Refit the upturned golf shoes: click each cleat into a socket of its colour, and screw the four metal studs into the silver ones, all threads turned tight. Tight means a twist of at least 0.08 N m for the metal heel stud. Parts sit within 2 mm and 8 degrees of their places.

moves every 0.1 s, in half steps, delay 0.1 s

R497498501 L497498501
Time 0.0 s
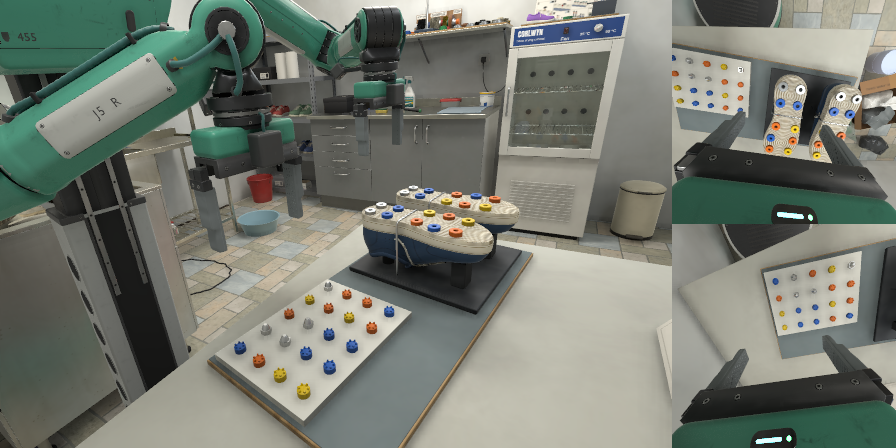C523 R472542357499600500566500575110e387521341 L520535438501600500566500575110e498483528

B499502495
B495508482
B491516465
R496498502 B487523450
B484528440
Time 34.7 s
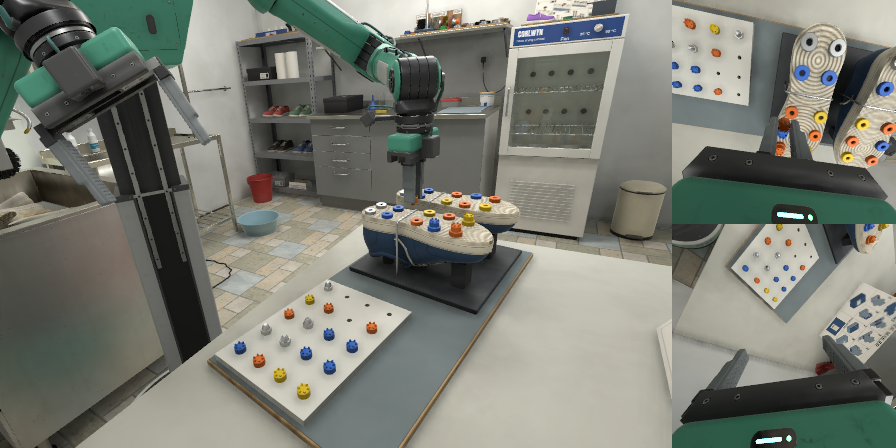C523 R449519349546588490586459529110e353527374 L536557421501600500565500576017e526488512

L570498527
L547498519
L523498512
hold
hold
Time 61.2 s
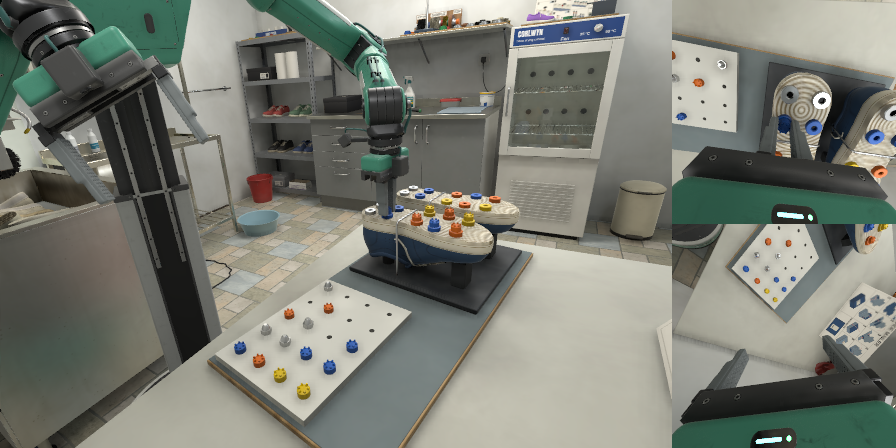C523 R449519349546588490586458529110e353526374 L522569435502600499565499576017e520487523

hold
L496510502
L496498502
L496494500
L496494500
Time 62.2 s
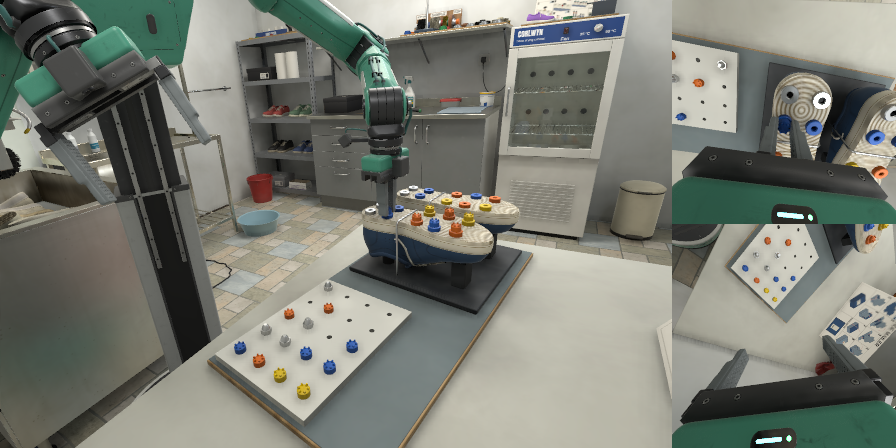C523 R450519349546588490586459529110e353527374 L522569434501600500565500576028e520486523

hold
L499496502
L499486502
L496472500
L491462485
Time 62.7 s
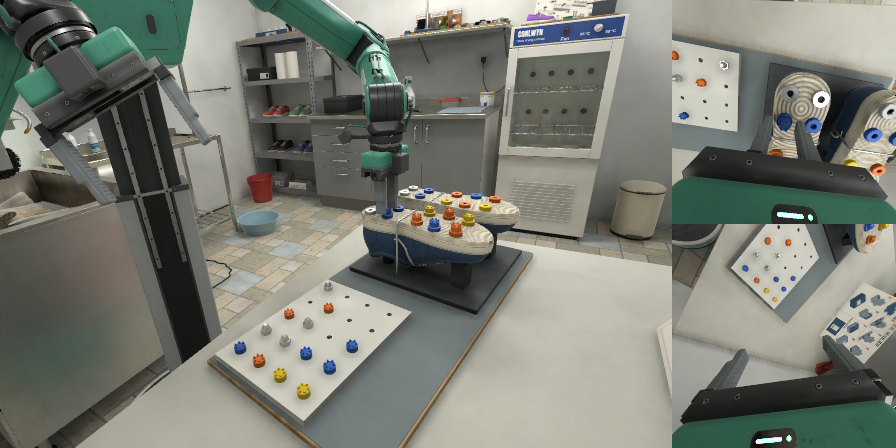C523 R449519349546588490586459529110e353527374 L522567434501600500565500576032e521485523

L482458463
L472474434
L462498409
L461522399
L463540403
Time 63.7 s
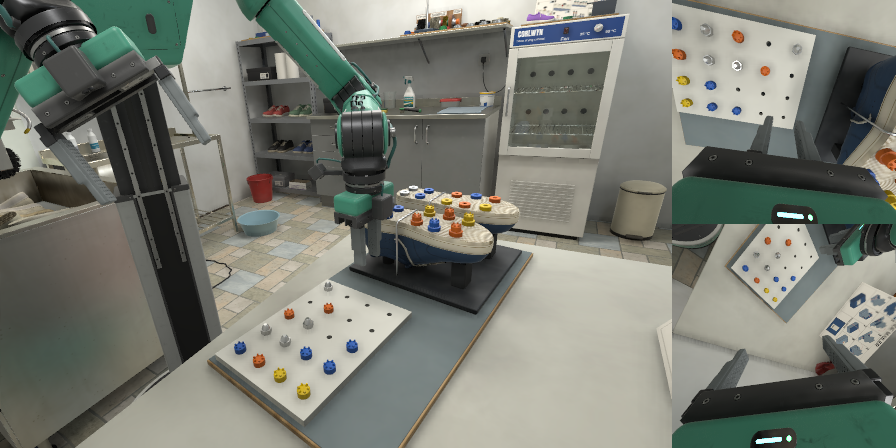C523 R449519349546588490586459529110e353527374 L507577393501600500565500576032e511513488

L468560415
L467558419
L471550428
L479536450
L487520471
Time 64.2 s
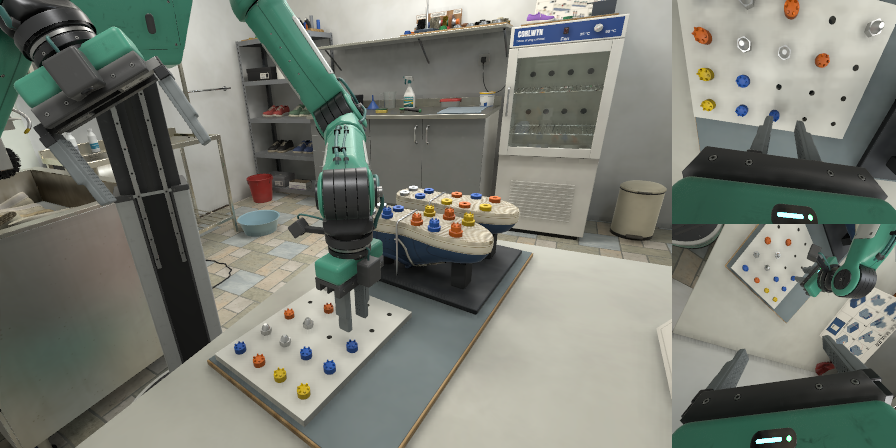C523 R449519349546588490586459529110e353527374 L499593372500600500565499576032e500522465

L493508489
hold
hold
L499498502
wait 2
L499514502
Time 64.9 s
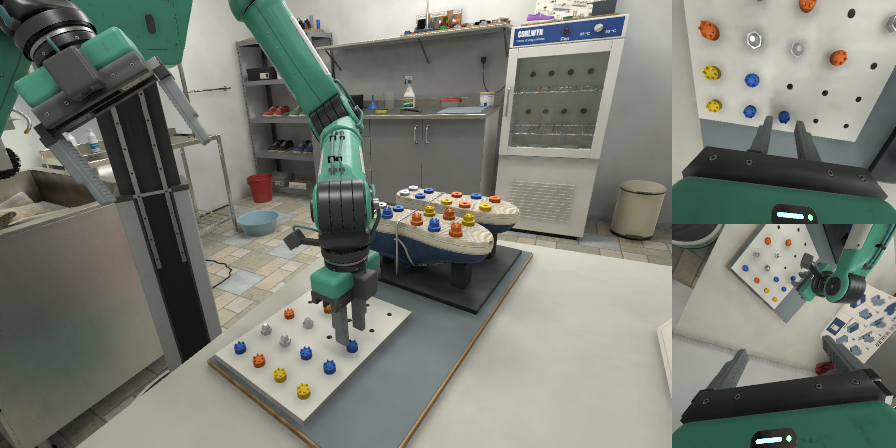C523 R449519349546588490586459529110e353527374 L498595370501600500565500576032e498522461

L499530502
L497532501
L497522501
L499510502
hold
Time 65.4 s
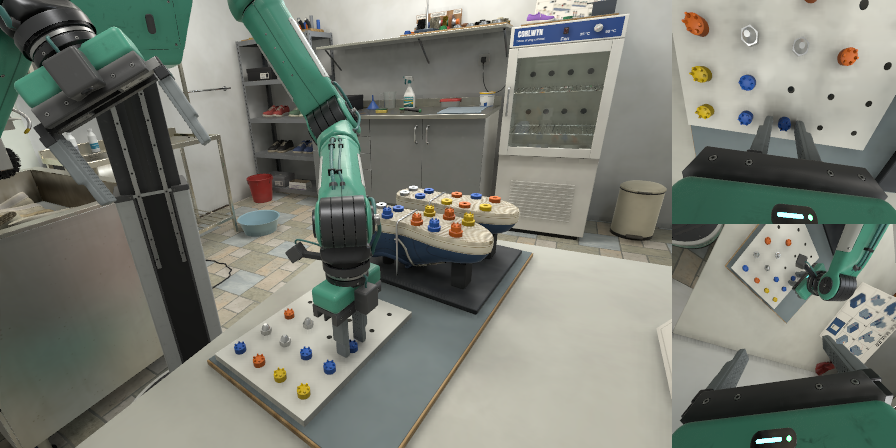C523 R449519349546588490586459529110e353527374 L498601370501600500565500576032e496523459

hold
hold
L497496501500500500468
hold
L499498502
hold
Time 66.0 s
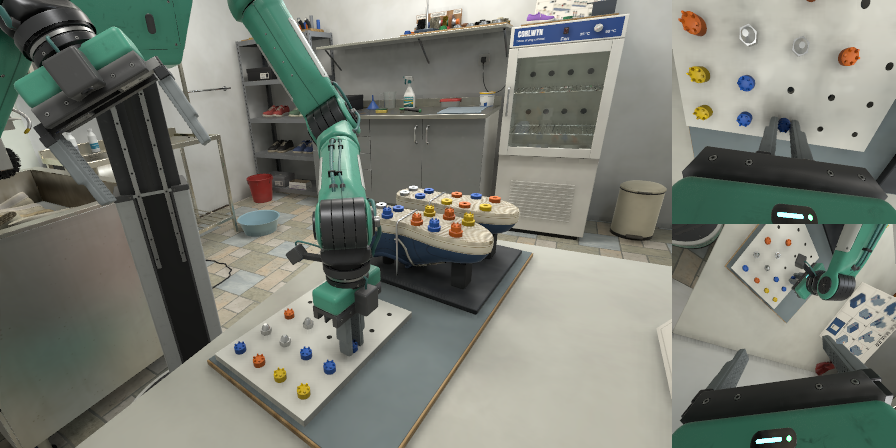C523 R449519349546588490586459529110e353527374 L498602370501600500565500576017e496523459

L499492502
L497478501
L500456507
L506434520e530486523
L515422540
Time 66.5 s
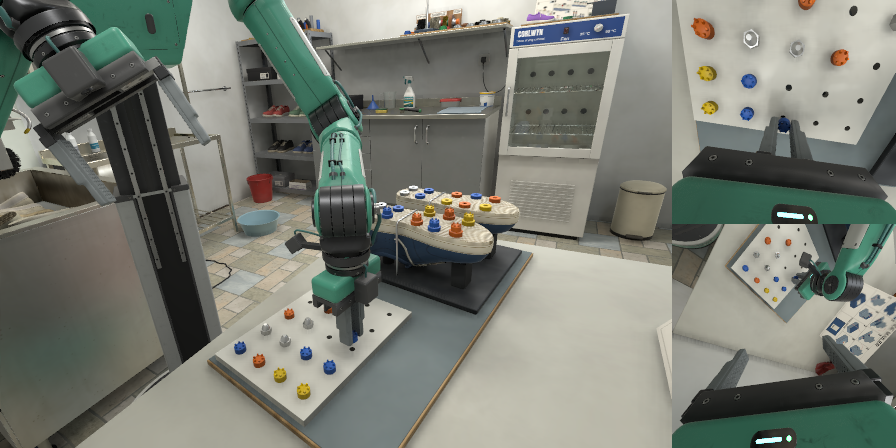C523 R449519349546588490586458529110e353527374 L499595371501600500565500576017e497523461

L525422562
L531428580
L534432586
L534434586
L534434586
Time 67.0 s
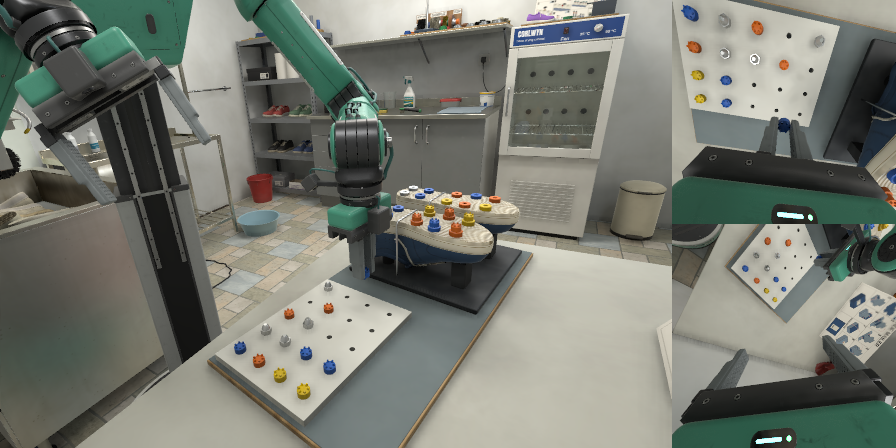C523 R449519349546588490586459529110e353527374 L507576389501600499565500576017e508516479

L536434587
L535436589
L535446592
L539458597
L542472601
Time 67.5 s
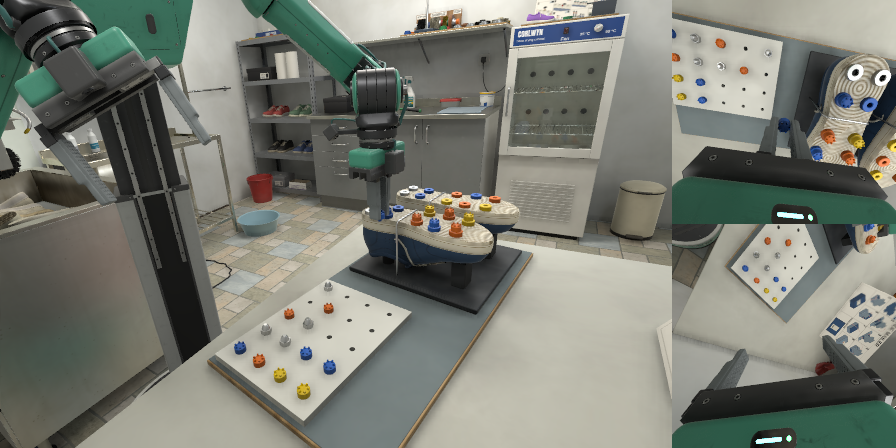C523 R449519349546588490586459529110e353527374 L516561410501600499565500576017e518502503

L541488602
L540496599
L537498593
L528498573
L517498548
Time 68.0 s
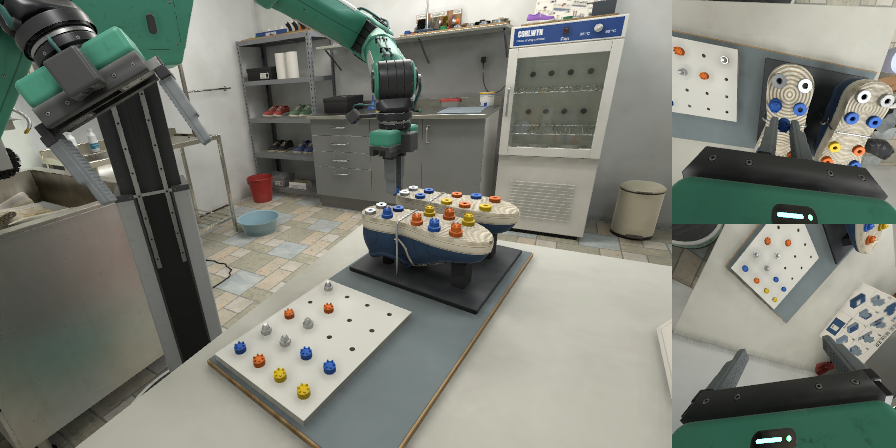C523 R449519349546588490586459529110e353527374 L528557438501600500565500576017e524477526

L509498527
hold
hold
hold
L496516502
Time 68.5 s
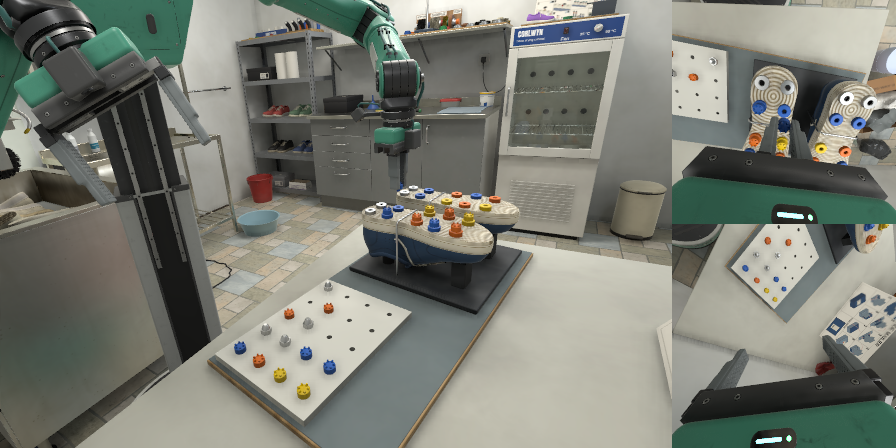C523 R449519349546588490586459529110e353527374 L530557443501600500565500576017e526468530

L496534502
L497540501
L497534501
L497526501
L498522499498500499500
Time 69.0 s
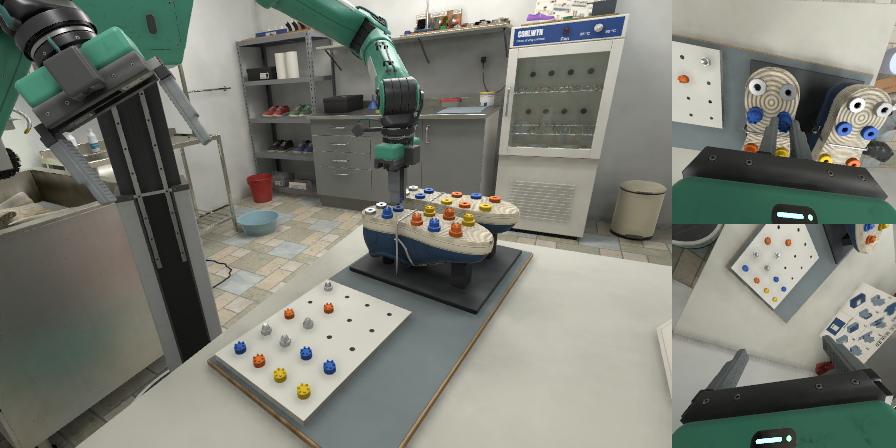C523 R449519349546588490586459529110e353527374 L530565443500600500565500576017e523475529

L497526501
L497528501
L497528501
hold
hold
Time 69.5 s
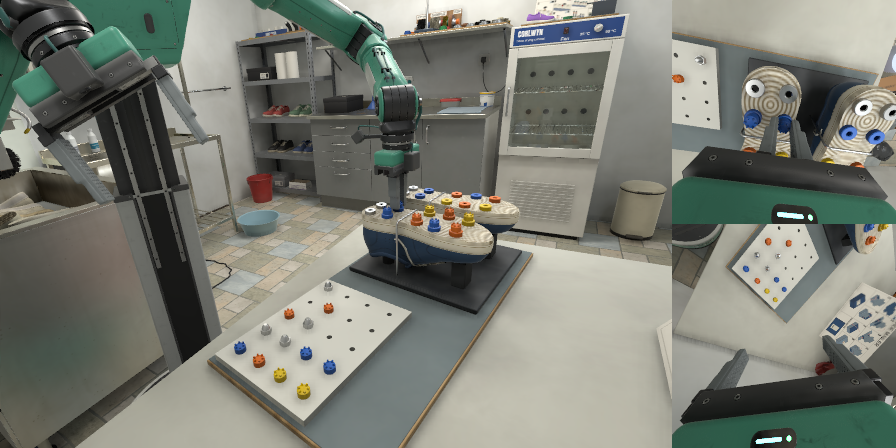C523 R449519349546588490586458529110e353526374 L530569443502600499565499576017e522478528

hold
L496510502
L496498502
L497494501
hold
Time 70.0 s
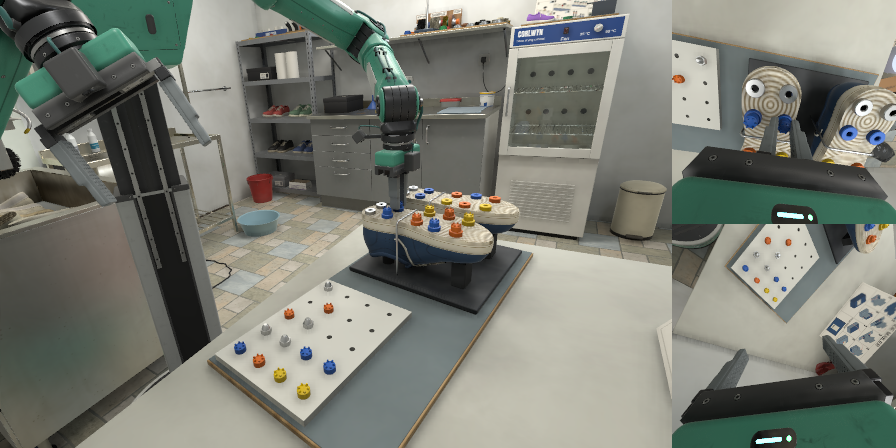C523 R450520349546588490586459529110e353527374 L530569443501600500565500576017e522478529

L496494500
hold
L496494500500500500515
hold
hold
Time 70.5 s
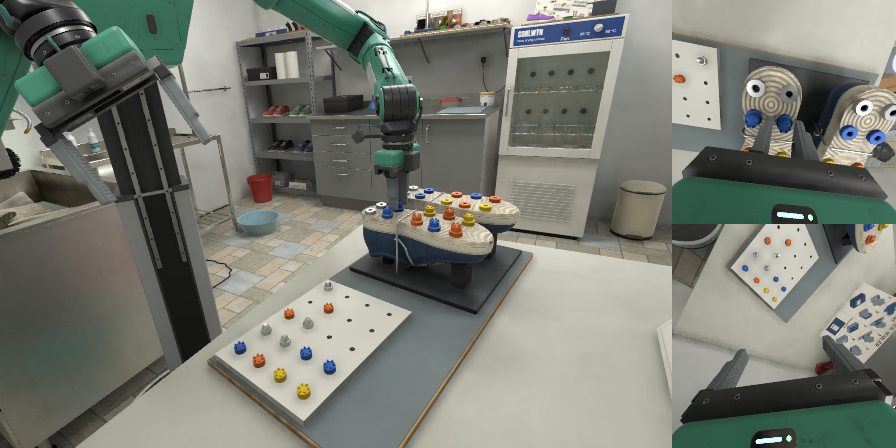C523 R450519349546588490586459529110e353527374 L530568443501600499565500576032e522478529

hold
hold
L499486502
L497472501
L488460488
L474458470
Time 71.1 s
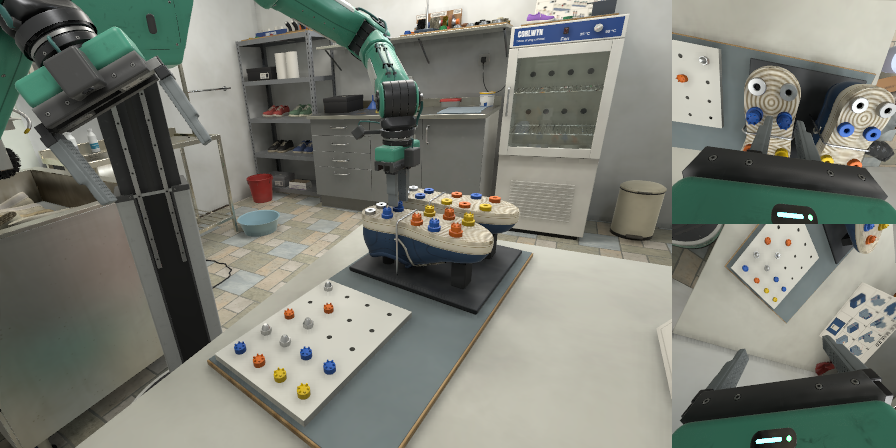C523 R450519349546588490586459529110e353527374 L530566443501600499565500576032e523475529

L459470444
L444488423
L437500412
L436506409
L437516412
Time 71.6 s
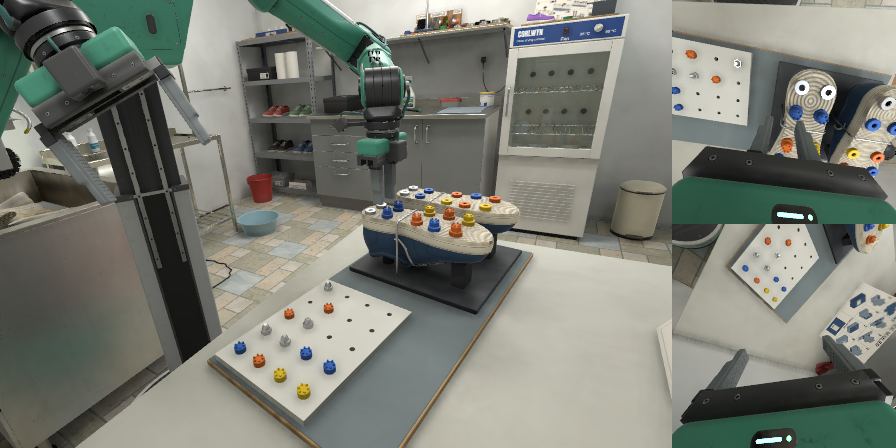C523 R449519349546588490586459529110e353527374 L519560427501600499565500576032e521489519

L437526415
L439536416
L441542417
L442544418
L442544418
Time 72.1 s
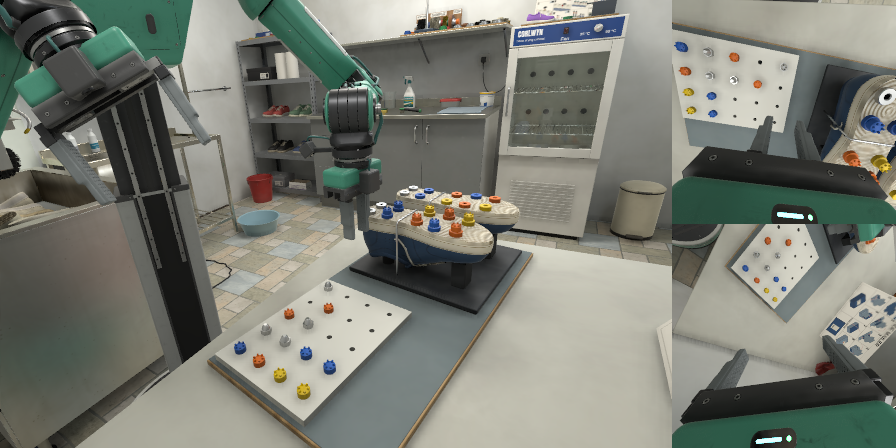C523 R449519349546588490586459529110e353527374 L504567406501600499565500576032e512511496

L441544420
L440544419
L441544417
L442542418
L441542420
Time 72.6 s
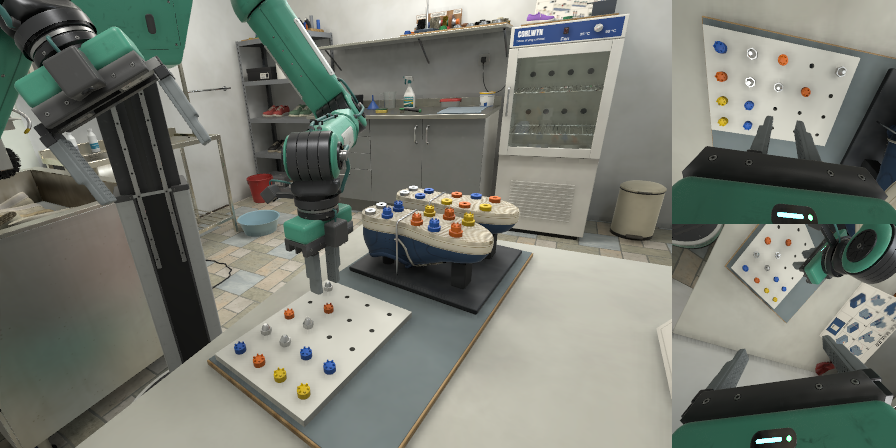C523 R449519349546588490586459529110e353527374 L488581381501600500565500576032e499523473

L441542420
L447538425
L454534434
L467524454
L477514472
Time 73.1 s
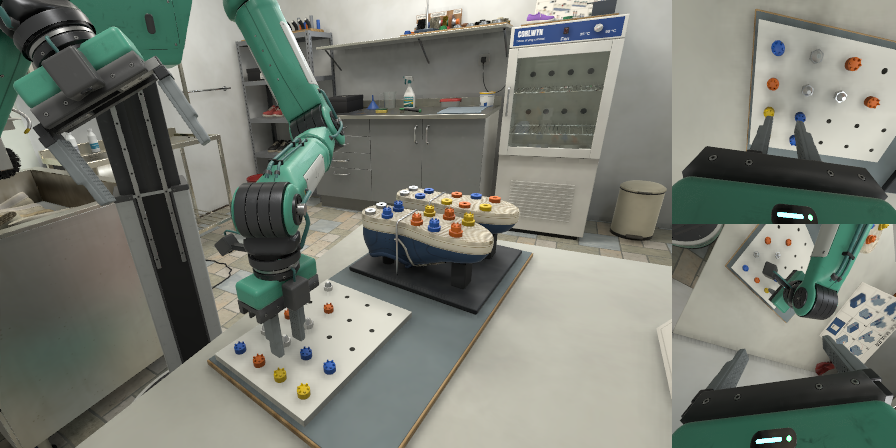C523 R449519349546588490586459529110e353527374 L473593360501600500565500576032e486526451

L492506490
Le504496490
hold
hold
L497514501
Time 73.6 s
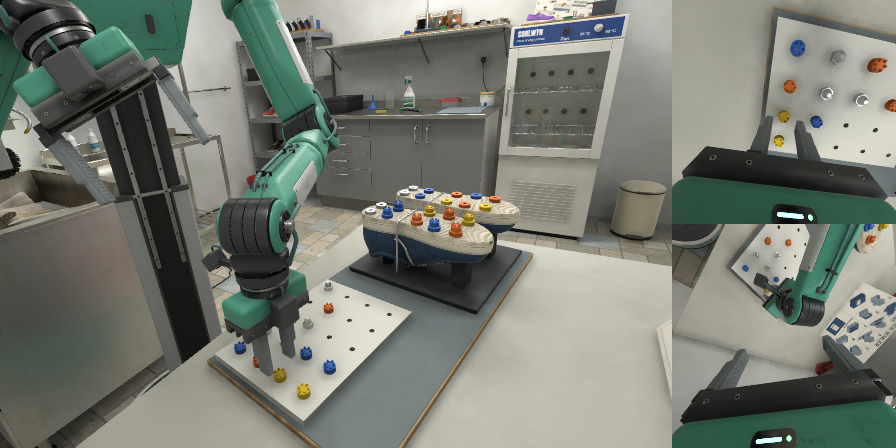C523 R449519349546588490586458529110e353527374 L471595356501600499565500576032e484526447

L497530501
L496532502
L499522502
L499510502
hold
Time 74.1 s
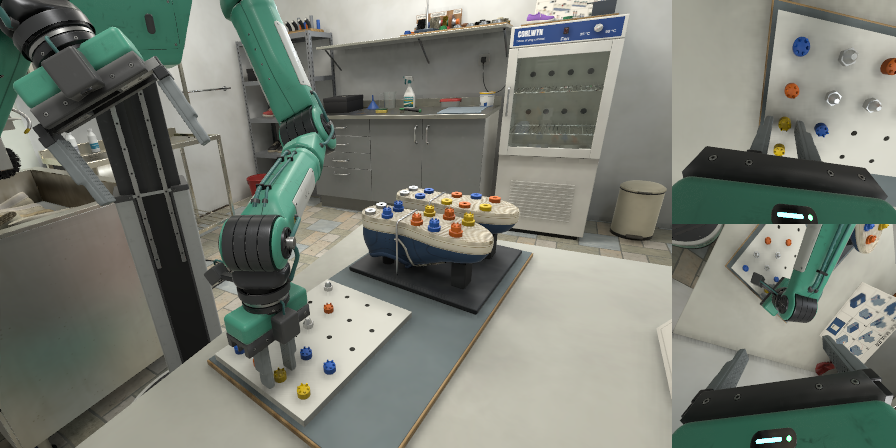C523 R449519349546588490586458529110e353527374 L470601356501600499565500576032e482526446

L499498502
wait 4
L501498503
hold
hold
hold
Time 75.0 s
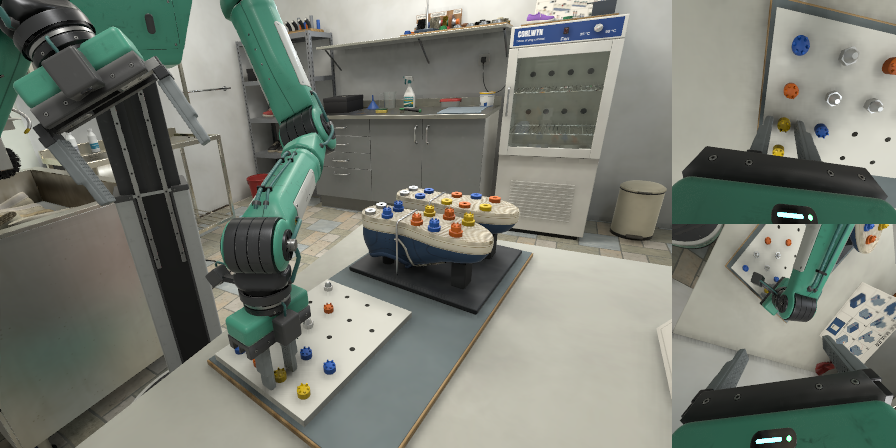C523 R449519349546588490586458529110e353527374 L471602356501600499565500576032e482526446

L500498500500500500468
hold
hold
hold
L499490502
L498478503
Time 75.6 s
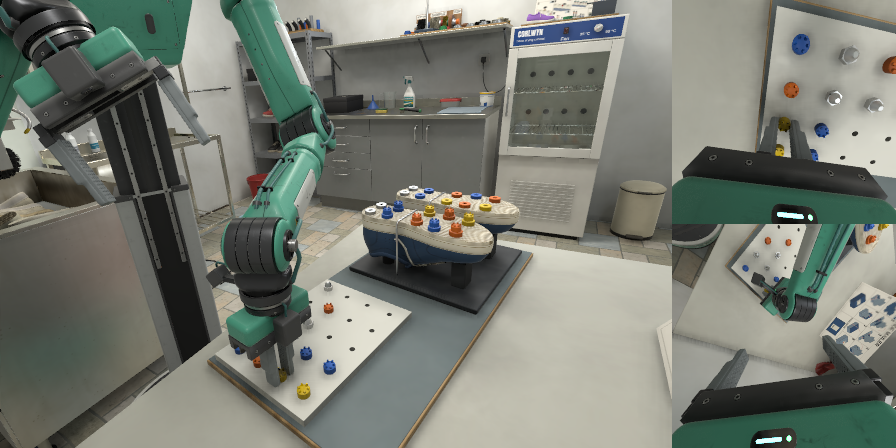C523 R449519349546588490586458529110e353527374 L471602356500600499565500576017e482526446

L505460508
L517438515
L538430530
L561436549
L575446562502500501500e562482556
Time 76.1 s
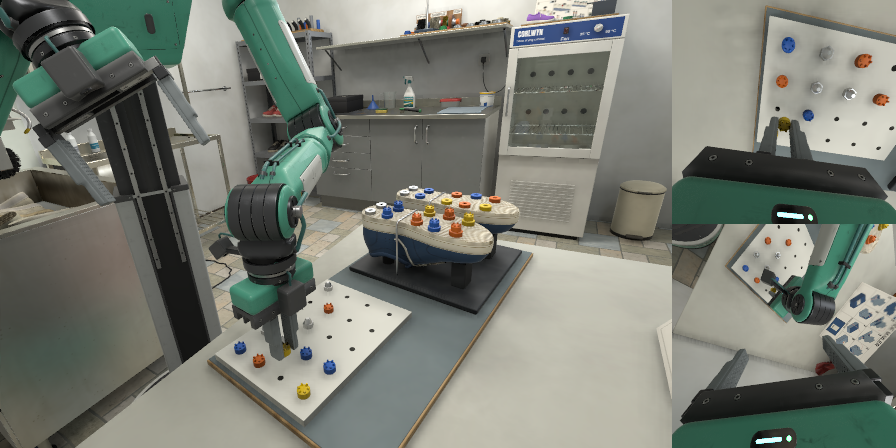C523 R449519349546588490586458529110e353527374 L475589359501600499565500576017e488525451

L580450565
L581452563
L580454565
L581454563
L579454562
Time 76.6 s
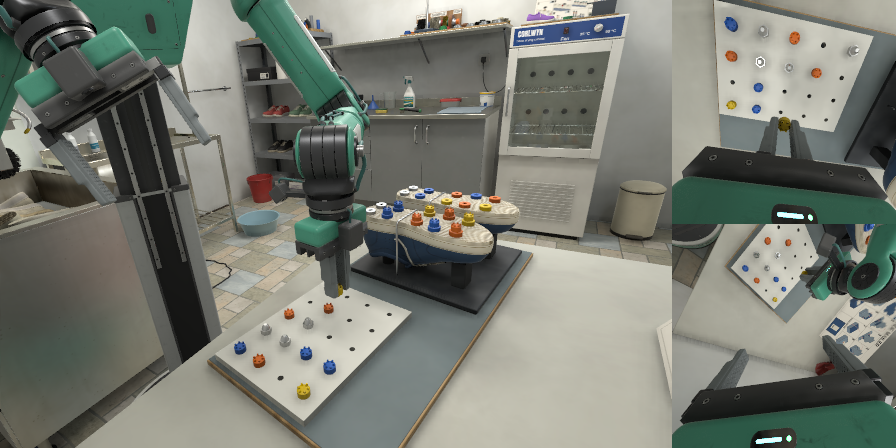C523 R449519349546588490586458529110e353527374 L496576376500600499565500576017e503520469

L581452563
L580452565
L578454564
L581456563
L582462565
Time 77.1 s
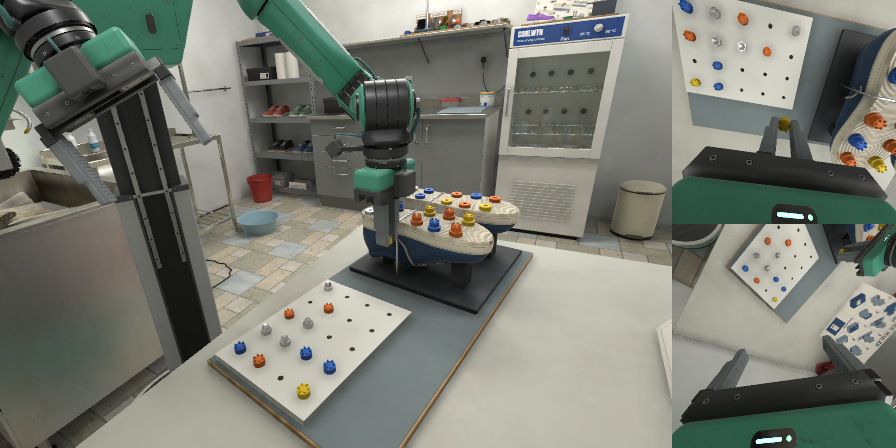C523 R450519349546588490586459529110e353527374 L519564393501600499565500576017e515510486

L581472566e537446555
L583480567500500500500
L586490567
L588496568
L588498570
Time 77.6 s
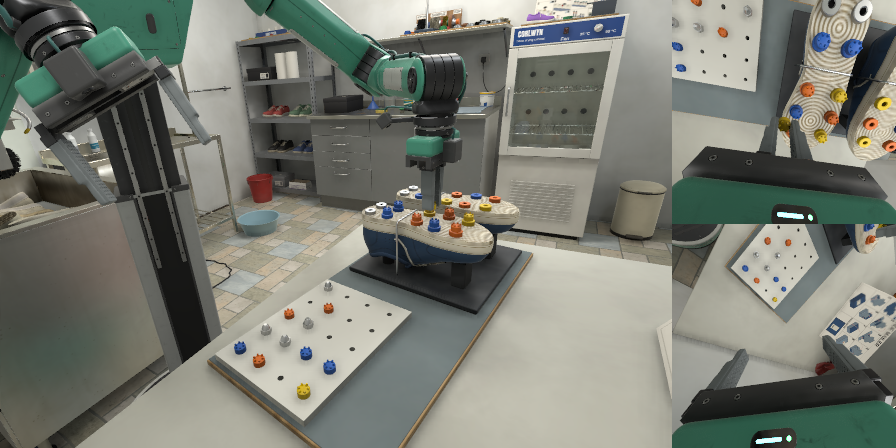C523 R449519349546588490586459529110e353526374 L542557411500600500565500576017e524496502

L585498568
L587498569
L582496565
L577496561
L561496549498500499500
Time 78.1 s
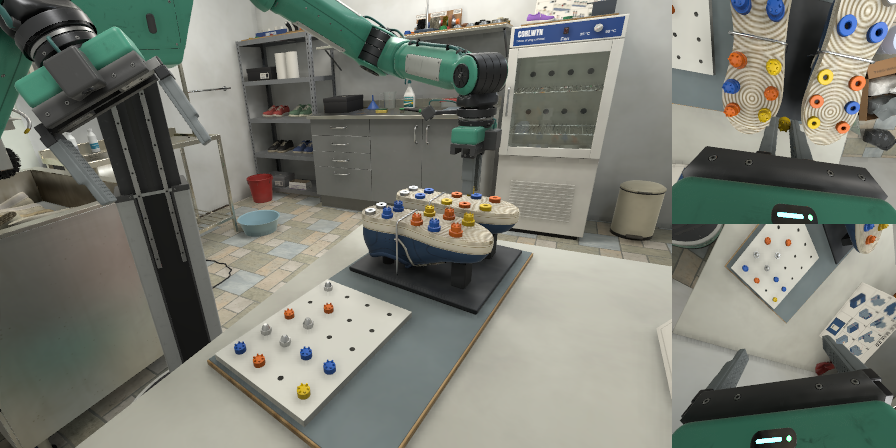C523 R449519349546588490586459529110e353526374 L566558429500600500565500576017e528484512

L538498533
L522498518
L505498508
hold
hold
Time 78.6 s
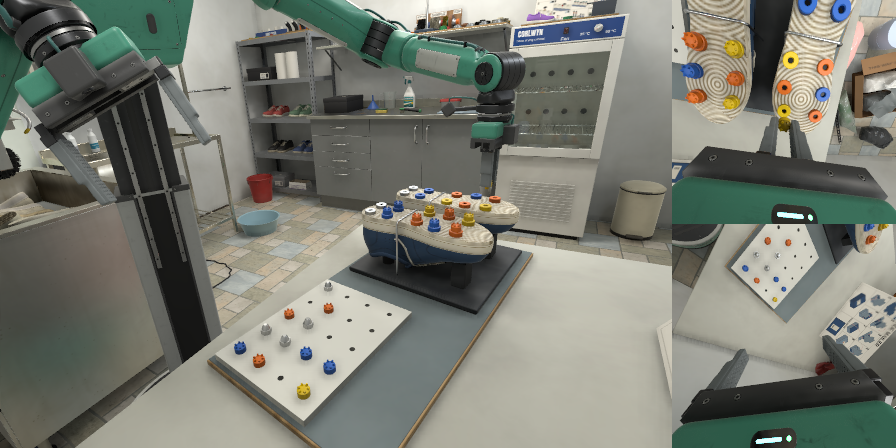C523 R449519349546588490586459529110e353526374 L576558437501600499565500576017e529480514

hold
hold
hold
L495496501
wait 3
L498518499
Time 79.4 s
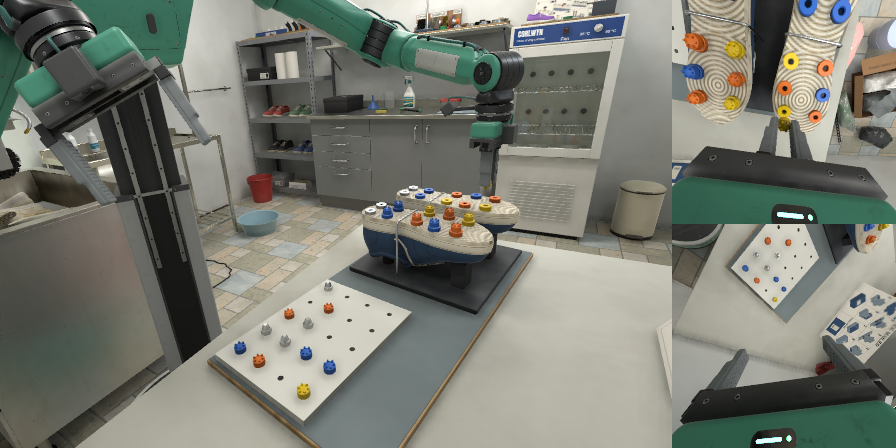C523 R449519349546588490586459529110e353526374 L576557437501600499565500576017e529480515

L501536498
L498540499
L500532500501500498500
L497526501
L496522502
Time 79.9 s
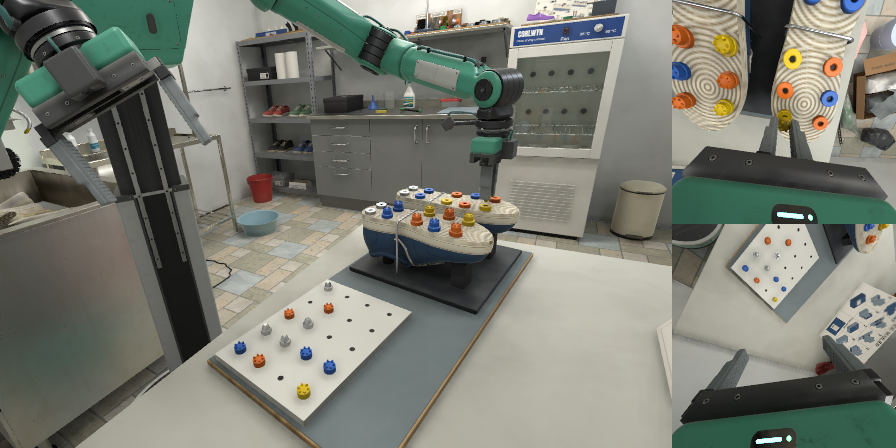C523 R450519349546588490586459529110e353526374 L576566437501600500565500576017e527485512

L497524501
L497528501
L497528501
hold
hold
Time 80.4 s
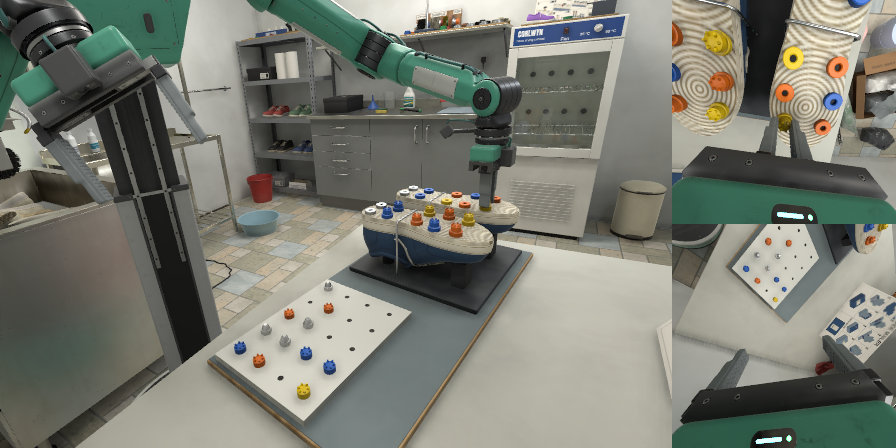C523 R448519349546588490586458529110e353526374 L576568437502600500565499576017e526488510

hold
L496512502
L496496502
L496494502
hold
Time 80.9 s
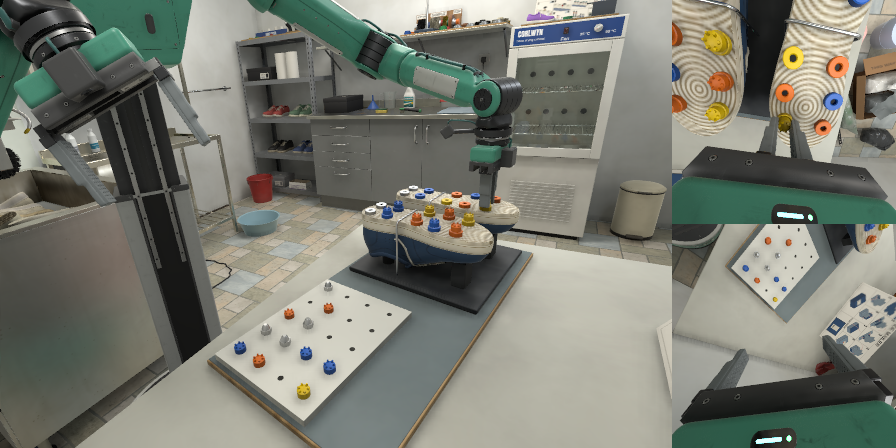C523 R449520349546588490586459529110e353527374 L576569437501600500565499576017e527487511

hold
hold
L496494500500500500515
hold
hold
hold
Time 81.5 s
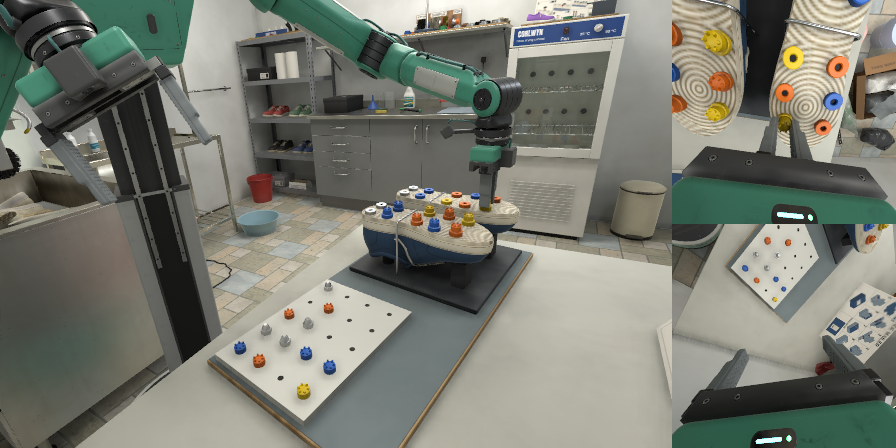C523 R450519349546588490586459529110e353526374 L576569437501600500565499576017e527487511

hold
L496494502
L498496503
L499486502
L496474500
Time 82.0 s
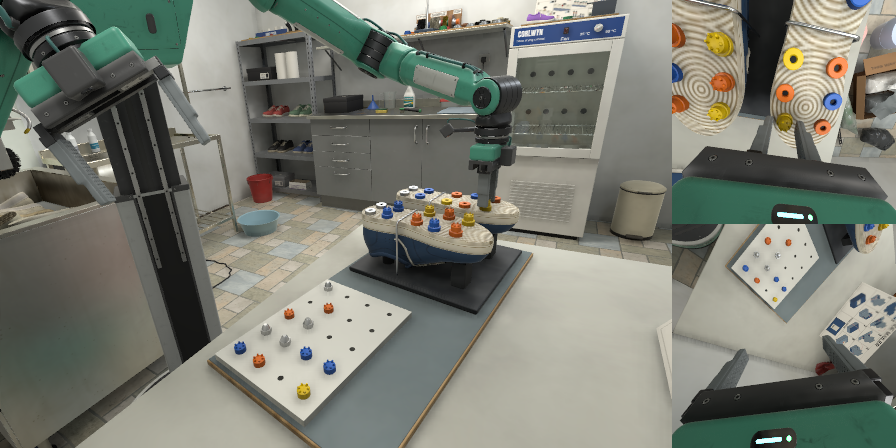C523 R449519349546588490586459529110e353526374 L576568437501600500565499576032e527487511

L480462495
L461460488
L434470474
L413488463
L401498458
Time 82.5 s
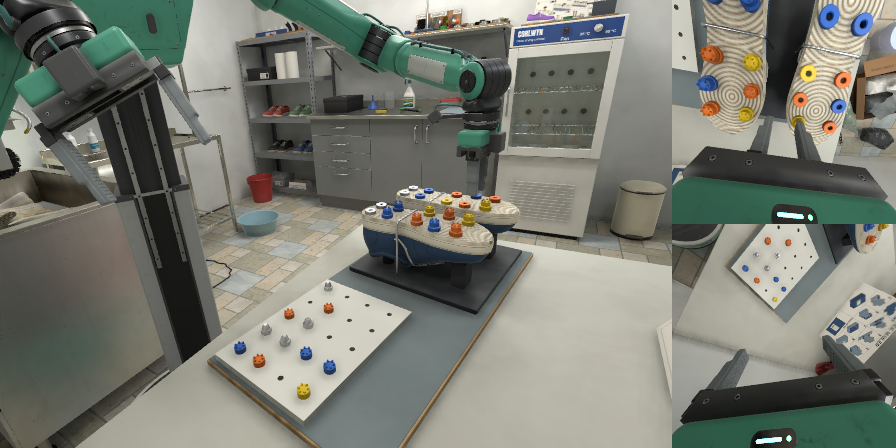C523 R449519349546588490586459529110e353526374 L566560432501600500565499576032e527483514

L400498457
L402496457
L398498456
L400498457
L400500457
